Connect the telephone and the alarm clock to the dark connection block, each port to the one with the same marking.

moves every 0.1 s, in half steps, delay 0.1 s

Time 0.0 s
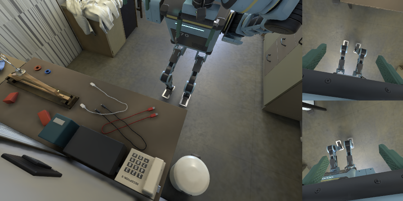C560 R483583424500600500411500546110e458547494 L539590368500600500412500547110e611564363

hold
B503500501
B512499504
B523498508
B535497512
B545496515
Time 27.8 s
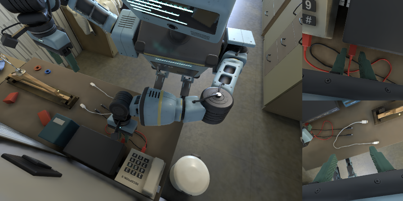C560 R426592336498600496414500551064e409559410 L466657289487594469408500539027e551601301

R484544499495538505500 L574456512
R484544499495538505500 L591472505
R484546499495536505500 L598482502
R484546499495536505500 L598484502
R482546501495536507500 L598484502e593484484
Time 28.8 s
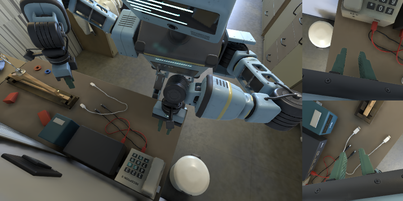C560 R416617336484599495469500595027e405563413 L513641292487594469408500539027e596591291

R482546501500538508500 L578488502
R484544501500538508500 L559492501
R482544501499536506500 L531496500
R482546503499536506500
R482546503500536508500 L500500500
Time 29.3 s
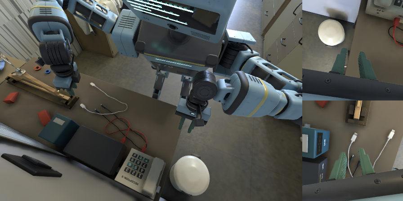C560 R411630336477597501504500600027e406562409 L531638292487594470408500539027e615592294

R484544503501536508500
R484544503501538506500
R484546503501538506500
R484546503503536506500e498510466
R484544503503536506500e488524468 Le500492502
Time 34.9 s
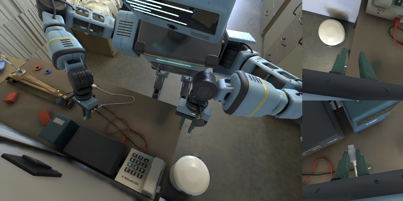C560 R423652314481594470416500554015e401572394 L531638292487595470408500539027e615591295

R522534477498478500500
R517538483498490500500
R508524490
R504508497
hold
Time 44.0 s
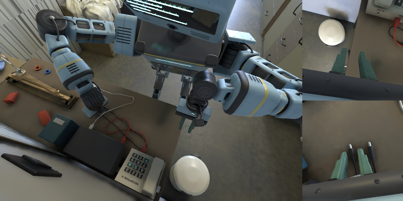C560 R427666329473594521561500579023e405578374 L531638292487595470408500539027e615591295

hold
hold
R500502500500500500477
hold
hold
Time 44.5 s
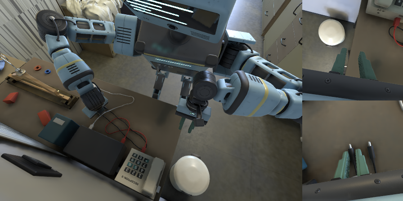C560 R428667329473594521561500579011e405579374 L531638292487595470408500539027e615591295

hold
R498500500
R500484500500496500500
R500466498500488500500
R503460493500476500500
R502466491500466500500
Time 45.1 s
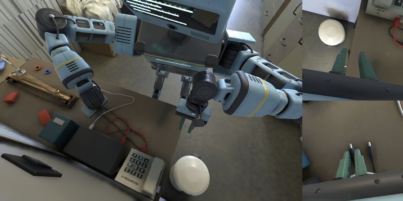C560 R427663328472594520558500582010e405577375 L531638292487595470408500539027e615591295

R502470491500462500500
R504470491502462500500
R504472489500462500500
R506474489500462500500
R506476489500462500500e498498511
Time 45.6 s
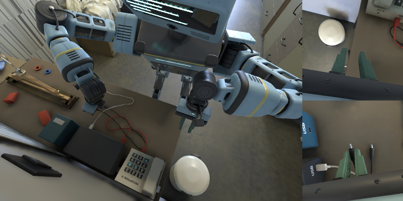C560 R428655326467594509527500596010e406573379 L531638292487595470408500539027e615591295

R508480486500462500500e496502509
R509484484500462500500
R511488482500462500500
R513492481500462500500
R514494479500462500500
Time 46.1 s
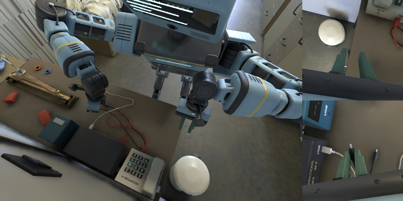C560 R431649322465594497490500600010e405572381 L531638292487595470408500539027e615591295

R516498479500462500500
R518502478500462500500
R518504476500462500500
R519506474500462500500
R519508474500462500500
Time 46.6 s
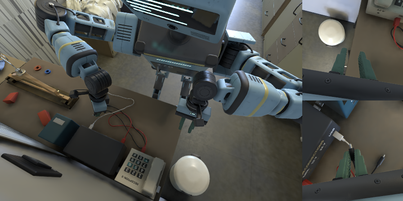C560 R435649316469594485455500589010e406572380 L531638292487595470408500539027e615591295

R519508474500462500500e496514491
R519508474500462498500
R520508476500462498500
R522508476498462500500
R524510475500462500500
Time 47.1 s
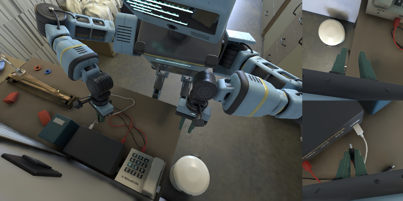C560 R441651309476594474426500567010e405575378 L531638292487595470408500539027e615591295

R525518473500462500500
R525526471500464500500
R522536476500476500500
R517540481500488498500
R510526490
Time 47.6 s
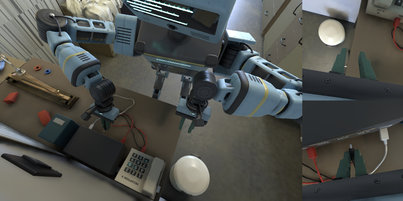C560 R447657302485594468409500541010e407578372 L531638292487595470408500539027e615591295

hold
R500500500
hold
hold
R499500492e497510496
R495498485e497518493
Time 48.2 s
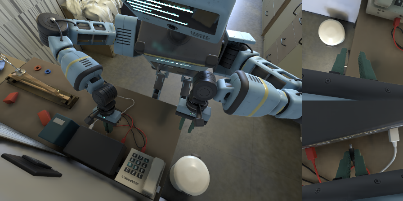C560 R449661300487594468408500539010e407579370 L531638292487595470408500539027e615591295

R493500483500500502500e495518493
R493500483e495516495
R493500485
R493500483
R490500478
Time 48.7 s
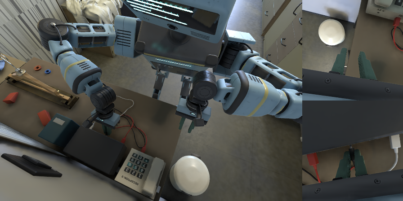C560 R447661297486594469408500539010e406583368 L532638293487594470408500539027e615591295

R487500472
R486502470
R485502466
hold
hold
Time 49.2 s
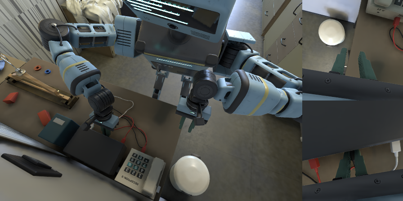C560 R447660295487595471408499539010e407583367 L532637293487594470408500539027e615591295

hold
R494500489496502501500
R500500502498502498500
R503500506
R503500506500500500500
hold
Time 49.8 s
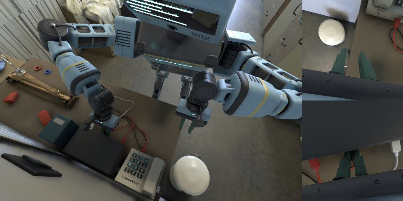C560 R447660295487594470408500539010e407583368 L531638292487595470408500539027e615591294

hold
R500500500500500500500
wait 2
R500500502
R500500502500500500512
hold
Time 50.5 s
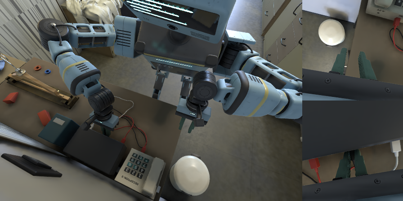C560 R447660295487594470408500539010e407583368 L531638292487595470408500539027e615591295

hold
hold
R500498500
R503482504502502500500
R504460509502506500500
R504456511500518500500
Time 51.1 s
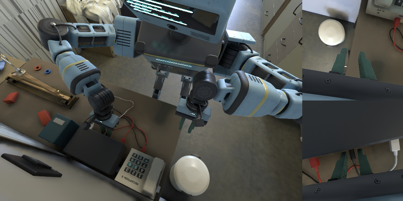C560 R447659296487595470408500539022e407582368 L531638292487595470408500539027e615591295

R503464514500530500500
R501474514500536500500
R497480517500536500500
R494488522500536500500e504492501
R491494526500536500500e496504503
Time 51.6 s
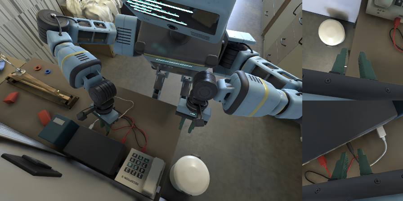C560 R447650300480595475422500562022e410576369 L531638292487595470408500539027e615591295

R489498527500536500500e490516502
R487500527500536500500e491512504
R487502529500536502500e495502505
R488504531500536502500
R486504531500536500500
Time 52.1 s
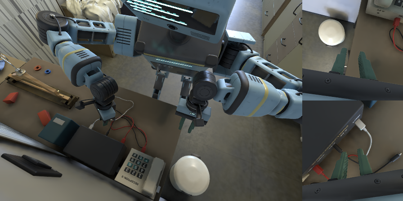C560 R444649307472594483447500585022e408577370 L531638292487595470408500539027e615591295

R486502531500536500500
R486502531500536500500
R488504531500536502500
R488504531500536502500
R489502530500536500500
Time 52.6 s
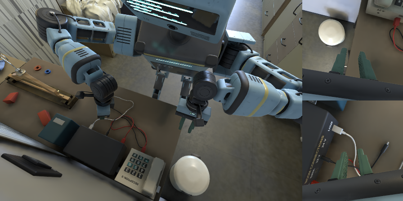C560 R440650316467594493480500598022e407576373 L531638292487595470408500539027e615591295

R488502531500536500500
R488504531500536500500e492506510
R488504531500536502500e490508510
R488504531500536502500
R489502530500536500500
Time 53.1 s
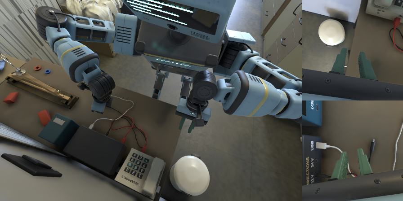C560 R437651324466594505514500599022e405576376 L531638292487595470408500539027e615591295

R490502532500536500500
R490504532500536500500
R489504530500536500500
R489502529500534500500
R490502524500530502500
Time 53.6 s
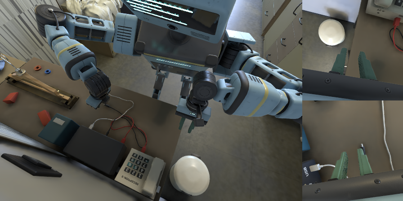C560 R434652333470594516547500588022e403577381 L531638292487595470408500539027e615591295

R495502515500520502500
hold
hold
R509514502500494500500
R517528503500486500500
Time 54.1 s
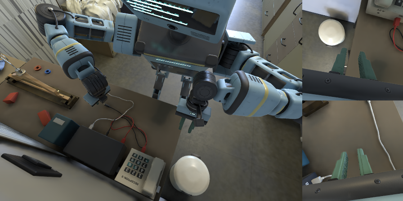C560 R433652337472594520560500580022e402577383 L531638292487595470408500539027e615591295

R523538504502482500500
R525542503500482498500e503518475
R519538503500486498500
R509530502500492500500
R504526501
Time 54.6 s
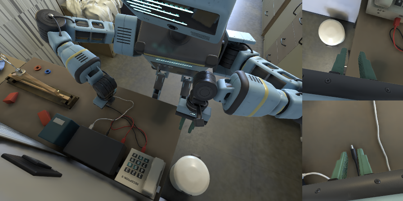C560 R438662337470594517548500588022e403580377 L531638292487595470408500539027e615591295

R502522500
R500512500
R500504500
hold
hold
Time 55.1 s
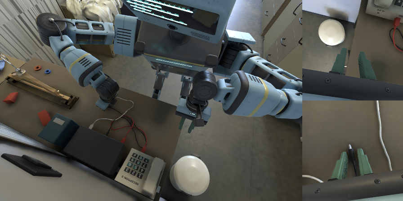C560 R439666338470594516547500588022e403582375 L531638292487595470408500539027e615591295

R500502498500498500500
R500504498500494500500
hold
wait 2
R500502498500500500478
hold
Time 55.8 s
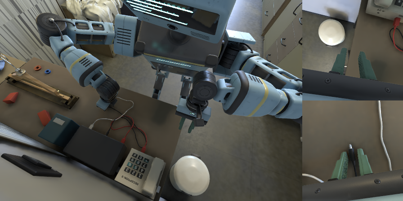C560 R438667337469594516545500589022e403582375 L531638292487595470408500539027e615591295

hold
hold
R500494500
R500476500500496498500
R500462498500488500500
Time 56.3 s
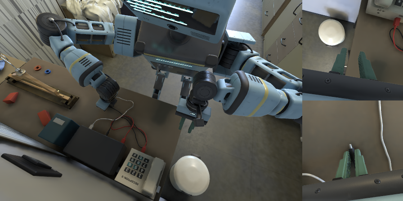C560 R438666337469594515544500590011e403581375 L531638292487595470408500539027e615591295

R501458494500476500500
R500460490500468500500
R500462490500466500500
R502464487500466502500e498492513
R503466481500466502500
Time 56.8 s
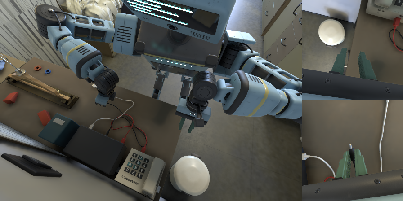C560 R439655335466594507520500598011e403577380 L531638292487595470408500539027e615591295

R504472477502466500500
R503474473500466500500
R505476471500466500500
R506478468500466500500
R508482466500466500500
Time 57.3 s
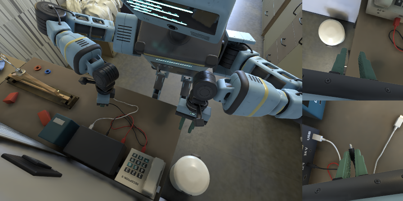C560 R440647328465594496487500599011e404575381 L531638292487595470408500539027e615591295

R509482464500466500500
R508484466500468502500
R507488470498472500500
R504492479498482500500
R500496492500492500500
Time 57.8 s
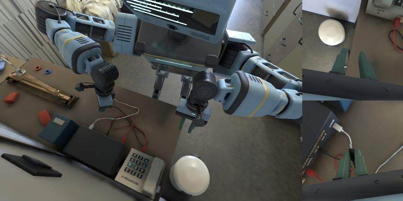C560 R442643319467593485459500591011e406573379 L531638292487595470408500539027e615591295

hold
hold
B500500501
B498504505
B495510511
B490516519
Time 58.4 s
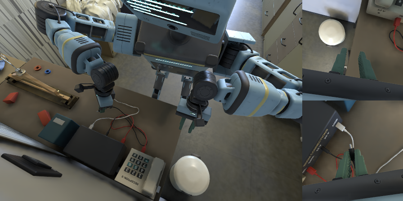C560 R442643318468594485457500590011e406573379 L532638292488595470408500539027e616591295

B486522526
B483527532
B480531536
B479532538
B479533539
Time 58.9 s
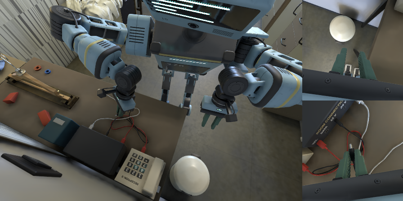C560 R467643313470593482448500585011e425573369 L559638296491595469404500529027e642591308

R500500500 B479532538
B481529535
B484525531
B487520525
B491515518
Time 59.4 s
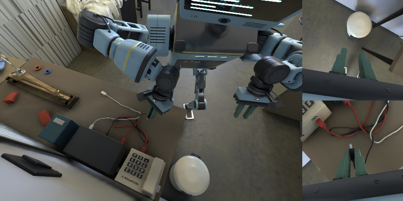C560 R501642310472593478437500578011e451573360 L594638307495594468401500515027e674591329

B495508509
hold
hold
hold
hold
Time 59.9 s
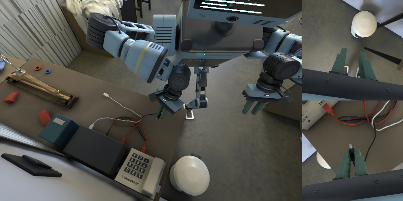C560 R508643310473593477434500575011e457573358 L602638310496595468401500512027e681591335

hold
R501508482500492500500
R500518459500482500500
R503526440500474500500
R505530428500468500500
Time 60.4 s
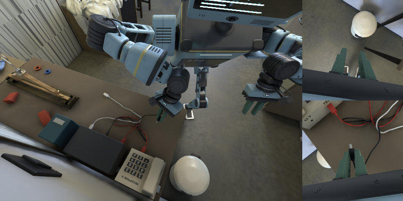C560 R508644306475593475430500571011e458574357 L602638310496595468401500512027e681591335

R505532422500466500500
R505534420498466500500e511530470
R505540422498468500500e514534467
R506544424500472500500e518534466
R505540440500482500500e517530470
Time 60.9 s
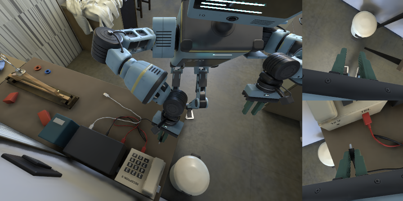C560 R510654285483594469412500547011e461581348 L602638310496594468401500512027e681591335

R505532460498492500500e510530478
R503518481
hold
hold
hold
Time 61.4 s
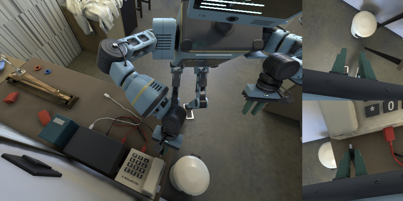C560 R511661275486593467408499539011e464587343 L602638310496595468401500512027e681591335

R500500500
hold
hold
R498500500
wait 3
R491498496
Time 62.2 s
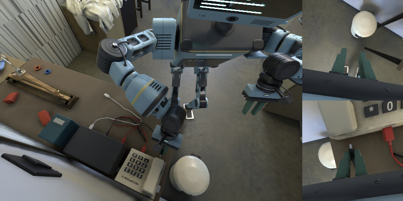C560 R511661276486593467408500539011e464587343 L602638310496595468401500512027e681591335

R482498491
R484500489
R490500488
R493500487
R495500487
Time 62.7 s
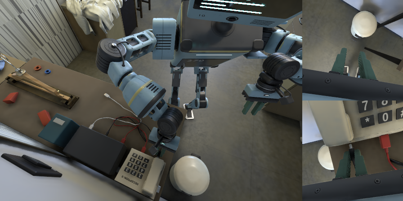C560 R507660273486593467408500539011e463587344 L602638310496595468401500512027e681591335

R495500485
R492500481
R490500478
R487500474
R486500468
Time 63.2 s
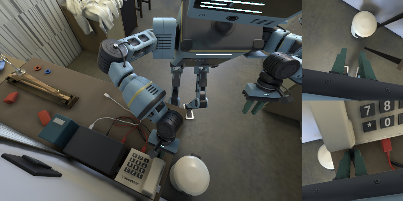C560 R507660271487594470408499539011e464588343 L602638310496594467401500512027e681591335

R483502465
hold
R483502466
hold
hold
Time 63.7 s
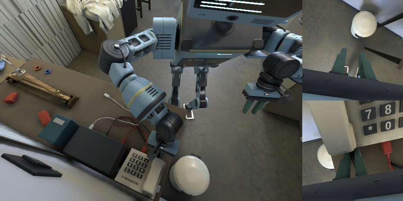C560 R507660270487595471408499539011e465588342 L602637310496594467401500512027e681591335

R494500489494500499500
R501498504498500498500
R503498506
R503498506500500500500
hold
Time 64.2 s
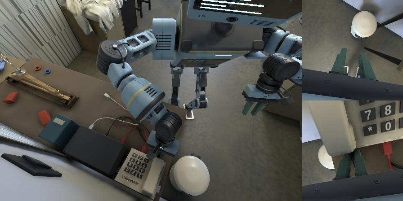C560 R507660270487595470408500539011e464588343 L602638309496595468401500512027e681591335

hold
R500500502500500500500
hold
hold
hold
R500500500500500500500
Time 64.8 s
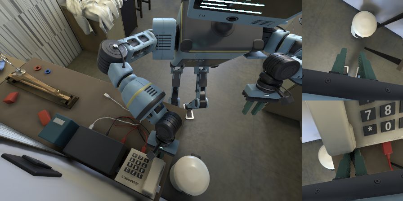C560 R507660270487594469408500538011e464588343 L602638310496595468401500512027e681591335

hold
hold
hold
R500500500500500500512
hold
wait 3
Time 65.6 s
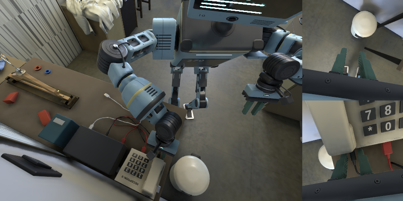C560 R507660270487594469408500538023e464588343 L602638310496595468401500512027e681591335

R501484506502500500500
R505456513502502500504
R496446531
R478454557
R455478574e438496561
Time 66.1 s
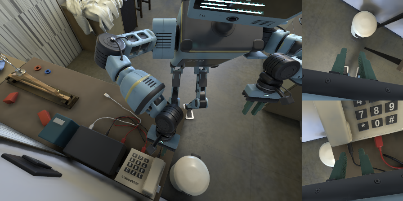C560 R506652275487595470408500539027e463584346 L602638309496595468401500512027e681591335

R440500581e426516571
R432514584502500500500
R432518584
R432518584
R431518586
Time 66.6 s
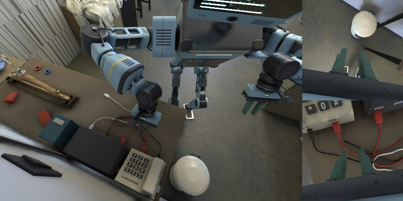C560 R489653298487595470408500539027e444587366 L602638310496595468401500512027e681591335

R431516584
R432516584
R432514584502504500500
R431512584502508500500
R429506585500512500500
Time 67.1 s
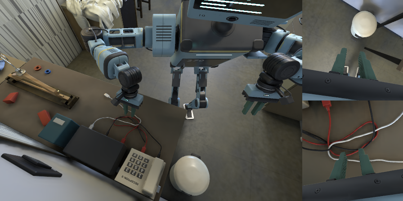C560 R470657321487595470409501541027e430607395 L602638310496595468401500512027e681591335

R429500585500518502500e509604602
R427494585502526502500
R427488585502530502500
R428484581500534502500e527544578
R431482576500538502500e522506575
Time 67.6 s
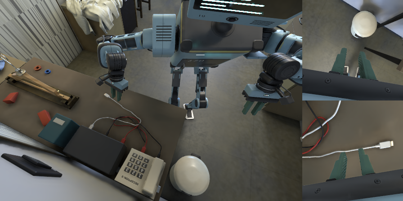C560 R451656344481595473419501559027e433635422 L602638310496595468401500512027e681591335

R436478571502540502500e517486566
R441476566502540500500e515478558
R448476557500540500500e513474548
R454480549500540502500e510468541
R461484540500538502500e508462529
